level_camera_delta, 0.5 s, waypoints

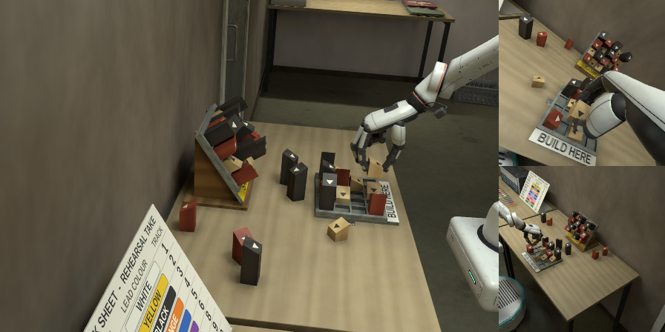R 396 662 1416, -2 100 0, -99 -2 12, 34, tips 21 39 176, 34 93 178, 9 94 177, -14 60 80, -31 60 72. Base. Camera 814, 3 44 90, 100 -6 0

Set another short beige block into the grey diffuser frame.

R517518507499498498485t504537488i497480494m499483493r500500500l501500500 B500500500
